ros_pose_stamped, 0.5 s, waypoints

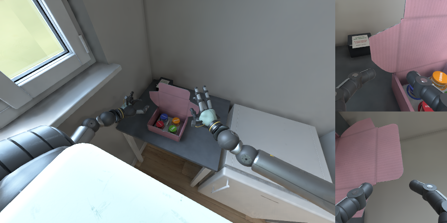R 560 102 291, 61 78 -15, 23 1 97, 51, tips 0 -35 145, 23 103 129, 0 34 146, -23 103 129. L 528 399 183, 91 -29 -29, -32 -95 -4, 43, tips 0 31 145, 23 -103 129, 0 -30 147, -23 -103 129. Base. Head 26 52. Camera 122 36 783, 55 27 -79, 44 -90 0
right_pose: {position: {x: 0.5596, y: 0.1017, z: 0.2907}, orientation: {x: 0.310, y: 0.693, z: 0.631, w: 0.159}}
right_gripper: {position: 0.0514}
right_thumb: {thumb_x: 0.0000, thumb_y: -0.0355, thumb_z: 0.1447}
right_index: {index_x: 0.0230, index_y: 0.1027, index_z: 0.1288}
right_middle: {middle_x: 0.0000, middle_y: 0.0336, middle_z: 0.1465}
right_ring: {ring_x: -0.0230, ring_y: 0.1027, ring_z: 0.1288}
left_pose: {position: {x: 0.5278, y: 0.3993, z: 0.1835}, orientation: {x: 0.792, y: -0.142, z: 0.589, w: 0.078}}
left_gripper: {position: 0.0435}
left_thumb: {thumb_x: 0.0000, thumb_y: 0.0313, thumb_z: 0.1451}
left_index: {index_x: 0.0230, index_y: -0.1027, index_z: 0.1289}
left_middle: {middle_x: 0.0000, middle_y: -0.0299, middle_z: 0.1467}
left_ring: {ring_x: -0.0230, ring_y: -0.1025, ring_z: 0.1292}
base: {forward: 0.0000, left: 0.0000, turn_left: 0.000}
head: {pan: 0.454, tilt: 0.909}

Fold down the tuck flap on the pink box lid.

right_pose: {position: {x: 0.5588, y: 0.1007, z: 0.2911}, orientation: {x: 0.311, y: 0.693, z: 0.631, w: 0.157}}
right_gripper: {position: 0.0521}
right_thumb: {thumb_x: 0.0000, thumb_y: -0.0359, thumb_z: 0.1447}
right_index: {index_x: 0.0230, index_y: 0.1033, index_z: 0.1292}
right_middle: {middle_x: 0.0000, middle_y: 0.0340, middle_z: 0.1465}
right_ring: {ring_x: -0.0230, ring_y: 0.1033, ring_z: 0.1292}
left_pose: {position: {x: 0.5302, y: 0.4036, z: 0.1858}, orientation: {x: 0.791, y: -0.123, z: 0.593, w: 0.088}}
left_gripper: {position: 0.0437}
left_thumb: {thumb_x: 0.0000, thumb_y: 0.0314, thumb_z: 0.1450}
left_index: {index_x: 0.0230, index_y: -0.1028, index_z: 0.1288}
left_middle: {middle_x: 0.0000, middle_y: -0.0300, middle_z: 0.1466}
left_ring: {ring_x: -0.0230, ring_y: -0.1032, ring_z: 0.1285}
base: {forward: 0.0001, left: 0.0000, turn_left: 0.000}
head: {pan: 0.453, tilt: 0.908}
